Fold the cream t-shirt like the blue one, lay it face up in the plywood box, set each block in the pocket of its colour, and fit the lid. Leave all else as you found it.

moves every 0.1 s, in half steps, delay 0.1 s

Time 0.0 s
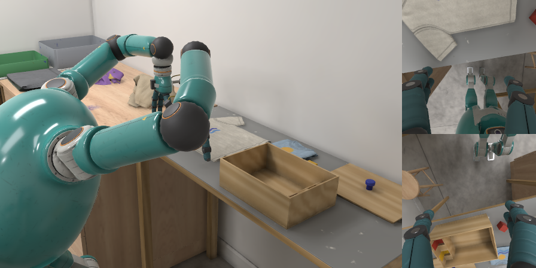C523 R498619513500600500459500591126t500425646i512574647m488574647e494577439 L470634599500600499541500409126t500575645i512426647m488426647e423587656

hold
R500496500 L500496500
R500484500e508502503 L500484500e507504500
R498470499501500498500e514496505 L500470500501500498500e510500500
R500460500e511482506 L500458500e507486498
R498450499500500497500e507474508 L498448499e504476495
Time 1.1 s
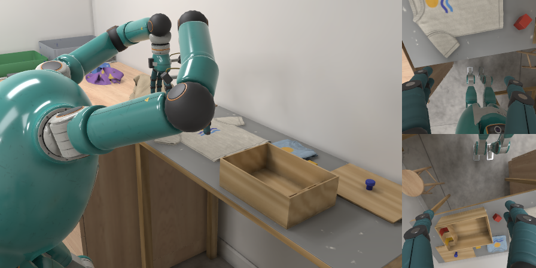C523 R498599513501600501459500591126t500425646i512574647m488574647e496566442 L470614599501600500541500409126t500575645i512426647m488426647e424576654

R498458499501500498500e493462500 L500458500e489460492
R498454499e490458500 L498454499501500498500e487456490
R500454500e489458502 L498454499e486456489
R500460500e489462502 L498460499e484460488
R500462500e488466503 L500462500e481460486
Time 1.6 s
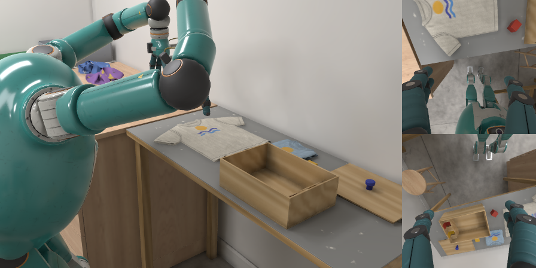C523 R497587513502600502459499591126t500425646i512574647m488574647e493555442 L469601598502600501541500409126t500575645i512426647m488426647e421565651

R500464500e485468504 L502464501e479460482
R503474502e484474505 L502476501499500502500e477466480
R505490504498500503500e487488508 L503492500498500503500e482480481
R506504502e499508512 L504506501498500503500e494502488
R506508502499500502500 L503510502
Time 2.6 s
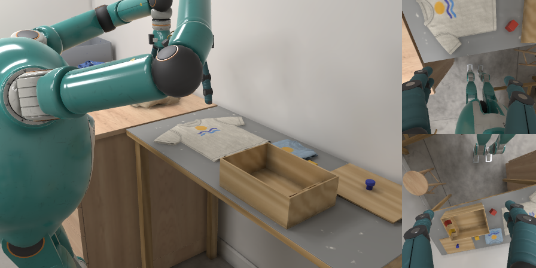C523 R498582513500600500459499591126t500425646i512574647m488574647e490551444 L470597599499600499542499409126t500575645i512426647m488426647e416559646

R500498500 E468538
E451558
E451559
E466541
hold
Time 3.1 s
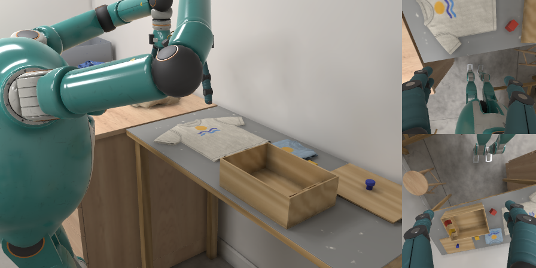C523 R498582513500600501459499591126t500425646i512574647m488574647e490551444 L470597599499600499541500409126t500575645i512426647m488426647e416559646

hold
hold
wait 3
B501501501
B509504508
B522511519
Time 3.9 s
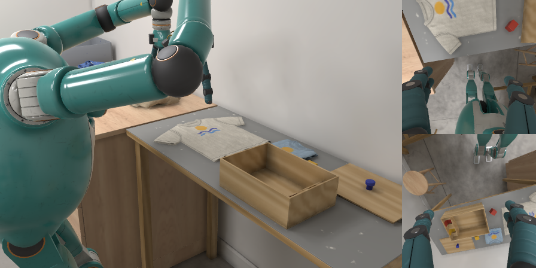C523 R498582514500600501459499591126t500425646i512574647m488574647e492551446 L470597599499600499542500409126t500575645i512426647m488426647e416559648

B535518530
B544524538
B548526542
B547526542
B541522537
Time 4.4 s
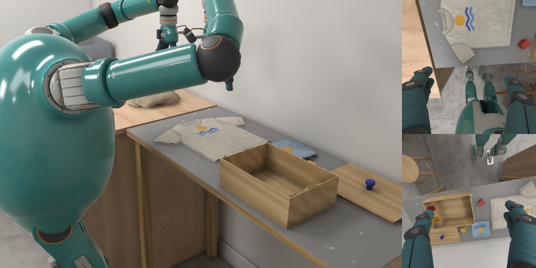C523 R514582549500600500447499585126t500425646i512574647m488574647e517551483 L475597630499600499553499415126t500575645i512426647m488426647e414559672

B531517528
B518510517
hold
hold
hold
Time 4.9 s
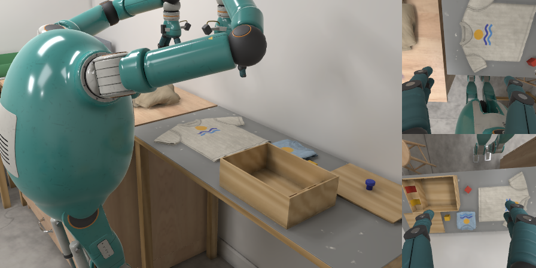C523 R520582570499600500441500581126t500425646i512574647m488574647e526551499 L475597647499600499560499420126t500575645i512426647m488426647e412559681

hold
hold
hold
hold
hold
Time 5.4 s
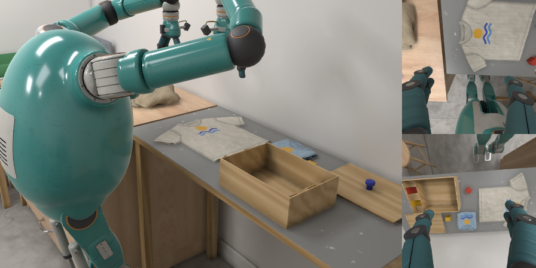C523 R519582568500600500441500581126t500425646i512574647m488574647e526551498 L474597646499600499559499420126t500575645i512426647m488426647e412559681

hold
hold
R499506504500494500500t500506500i500494500m500494500 L500504503500494500500t500493500i500507500m500507500
R496512505500488500500t500512500i500488500m500488500e498496499 L500508503500488500500t500488500i500512500m500512500e494490501
R498516506500486500500e497494498 L500512503500486500500t500488500i500512500m500512500e492486501
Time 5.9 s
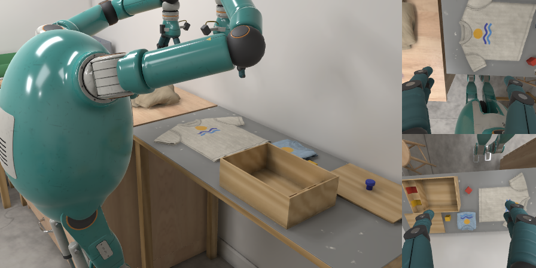C523 R519583568500600501438499579125t500428646i512570647m488570647e526551498 L474597646500600499562500421125t500572646i512430647m488430647e411558681

R500518507500484500500t500510499i500490499m500490499e498496499 L500514503501484498500t500490500i500511500m500511500e492490501
R497524510500482500500t500507500i500489500m500489500e498496499 L502518504501482498500t500493500i500511500m500511500e493498503
R497526510500480500500t500506500i500489500m500489500e498494499 L504520505500480500500t500495500i500511500m500511500
R499526512500480500500t500505500i500488500m500488500e500500503 L502520504500480500500t500495500i500511500m500511500
R499528512500478500500t500506500i500489500m500489500 L501522506500480500500t500494500i500511500m500511500
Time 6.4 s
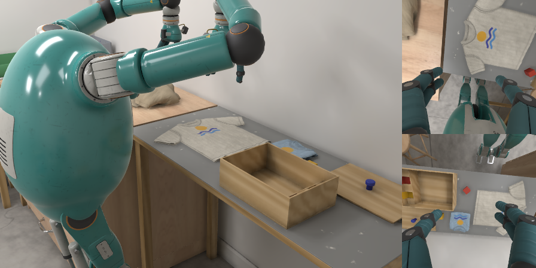C523 R519588570500600500427500569096t500441646i512554647m488554647e525550498 L475601647500600500573500431095t500558646i512446647m488446647e410557681

R498530513500476500500t500507500i500489500m500489500 L501522506500478500500t500493500i500511500m500511500
R498534513500476500500t500508500i500488500m500488500 L504524505500476500500t500492500i500511500m500511500
R498534513500476500500t500509500i500488500m500488500 L504524505500474500500t500491500i500512500m500512500
R498534513500476500500t500509500i500489500m500489500 L503526507500474500500t500491500i500510500m500510500
R498534513500474500500t500509500i500495500m500495500 L503526507500474500500t500491500i500505500m500505500
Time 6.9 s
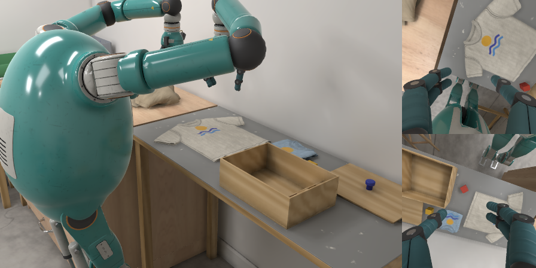C523 R518597574500600500414500551070t500451646i512538647m488538647e527554501 L475608648500600500586500449070t500549646i512462647m488462647e410560682

R499534514500474500500t500509500i500496500m500496500 L503526507500474500500t500492500i500504500m500504500
R498536516500472500500t500511500 L503528507500474500500t500489500
R498536516500472500500t500507499i500492499m500492499 L503528507500472500500t500493499i500508499m500508499
R497536515500472500500t500503500i500499500m500499500 L503528507501472498500t500497500i500501500m500501500
R498538513500472500500t500506499i500496499m500496499 L503528507501472498500t500494499i500504499m500504499
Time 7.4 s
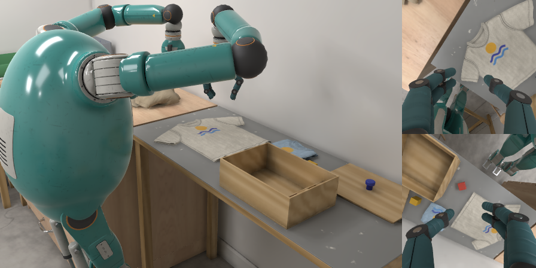C523 R517608578500600500403500525046t500466645i512529647m488529647e529561505 L476616650500600500597500476047t500534646i512471647m488471647e409564683

R499538514500472500500t500502500i500503500m500503500 L503528507500472500500t500498500i500497500m500497500
R498536516500472500500 L503528507500472500500i500498500m500498500
R498538516501472498500 L505528506500472500500
R498538516501472498500 L504528505500472500500
R497536515500474500500e502514514 L503528507500474500500
